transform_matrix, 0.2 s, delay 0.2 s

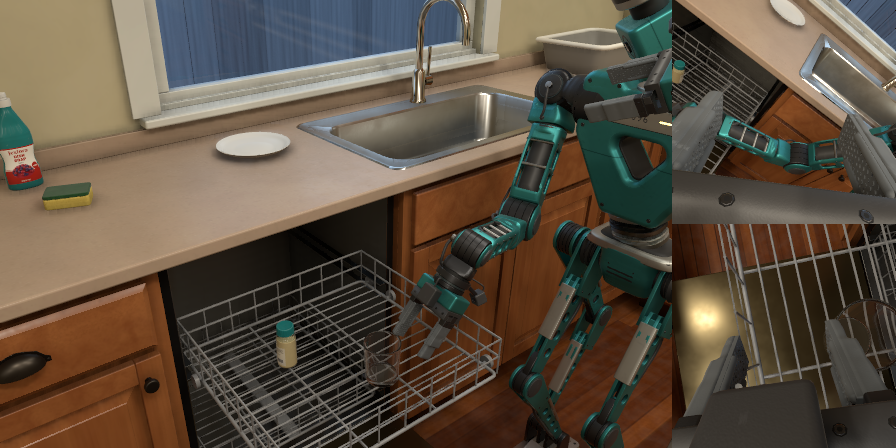R 602 -94 154, 58 -9 -81, -5 -100 8, 66. L 391 84 630, 15 -92 -36, -89 -28 36, 94. Camera 1230 576 859, -51 -74 -45, -82 58 -3
right matrix: 0.811 -0.049 0.583 0.602 0.005 -0.996 -0.092 -0.094 0.586 0.078 -0.807 0.154; gripper: 0.066
left matrix: 0.431 -0.890 0.151 0.391 -0.264 -0.284 -0.922 0.084 0.863 0.357 -0.357 0.630; gripper: 0.094

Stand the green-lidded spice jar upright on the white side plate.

right matrix: 0.685 -0.135 0.716 0.630 -0.054 -0.989 -0.135 -0.195 0.726 0.053 -0.685 0.163
left matrix: 0.431 -0.890 0.151 0.391 -0.264 -0.285 -0.922 0.084 0.863 0.357 -0.357 0.630
